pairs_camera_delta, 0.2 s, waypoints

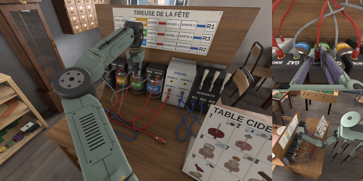R 6 -108 703, 7 67 74, -93 -23 30, 15. Base. Camera 563, 0 -78 -63

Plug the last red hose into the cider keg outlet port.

position x=+1 y=+0 z=+2 rotation rx=+1.7 ry=+0.3 rz=-0.4 grip=-15 | base forward=+0 left=+0 turn_left=+0.0
